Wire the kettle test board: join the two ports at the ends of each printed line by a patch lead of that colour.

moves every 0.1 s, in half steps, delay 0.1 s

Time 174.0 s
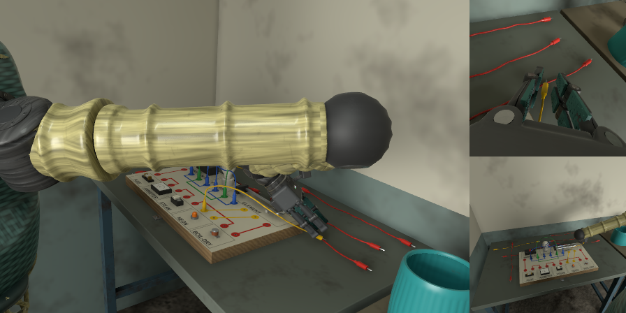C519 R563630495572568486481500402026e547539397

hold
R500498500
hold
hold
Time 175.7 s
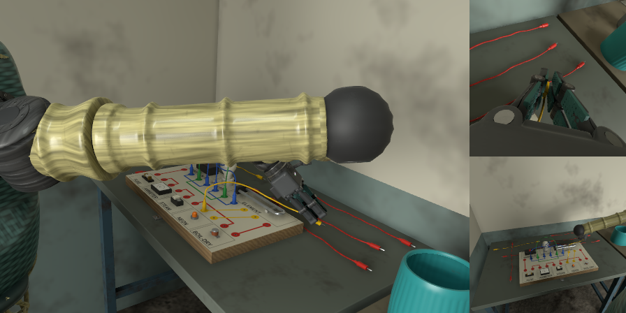C519 R560619496568571484477500403010e546536394

R433454525518534551500
R428482524521536554500
R428498524527536554500
R429500526531536553500
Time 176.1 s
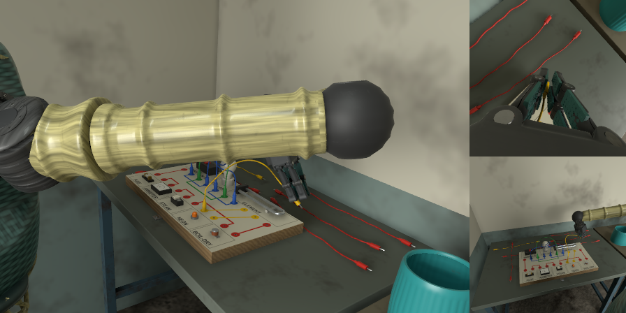C519 R547609500536592483455501411010e546534393

R429498526534536550500
R428498527538538549500
R428500527541538546500
R432506526543536542500
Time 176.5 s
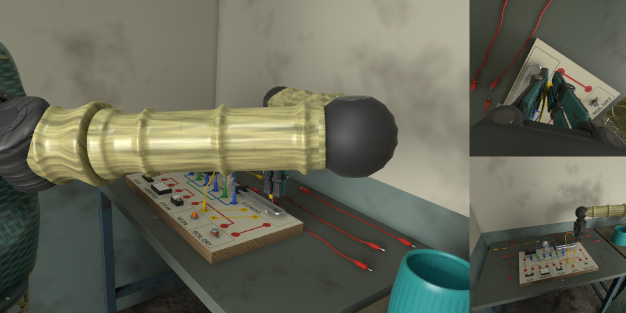C519 R532609506498600503433501426010e545539385

R441524524538530533500
R452542524530522524500
R469548520518512514500
R484544515
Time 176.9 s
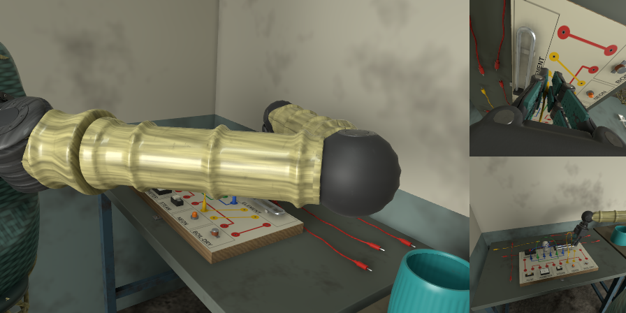C519 R520613511479593531419501442010e543547374

R493526507
R496510501
hold
hold
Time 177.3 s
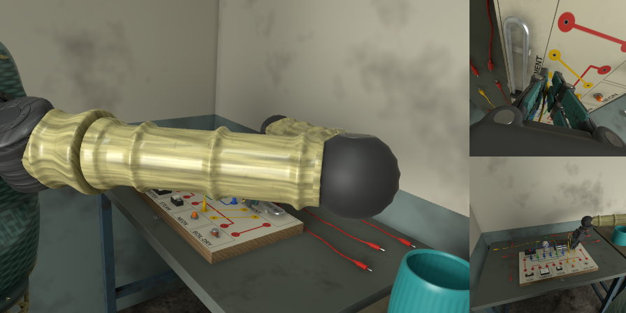C519 R518619513477591534417500444010e543548375

hold
R500506503497500500500
R500512503496500498500
R500514503
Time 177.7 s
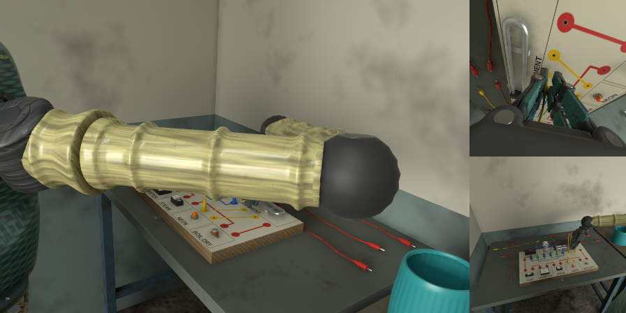C519 R518620513477591534417500444010e543548376

R500514500
R500512500e501510501
R499510501
hold
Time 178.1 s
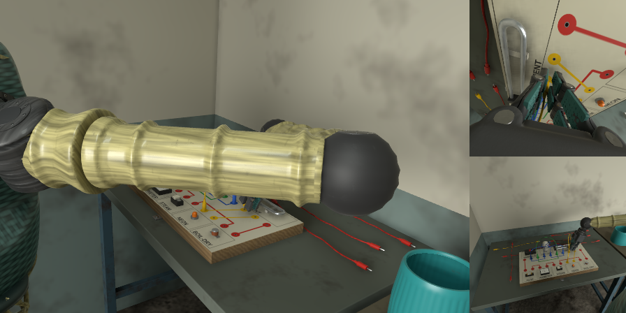C519 R518623514478592533417500444010e544548377

R499502499499500499500
hold
hold
R499506499
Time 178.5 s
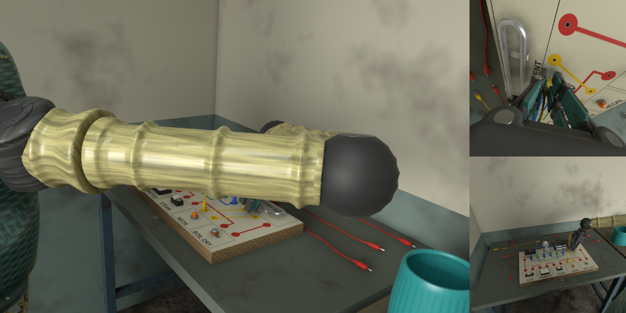C519 R518624514478592533417500444010e544549377

R499512499
R497514500496500498500
R499516501
R499520501495500497500
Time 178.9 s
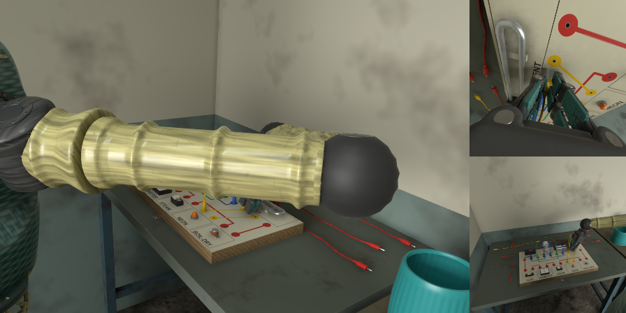C519 R518624514478592533417501444010e544548377

R500522500
hold
hold
R499508499497500500500
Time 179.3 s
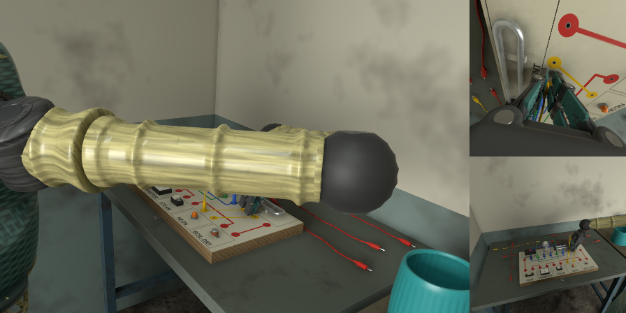C519 R518626514479592532417501444010e544548379

R500502497500500500500
R500498497501500501500
R500496497501500501513
hold
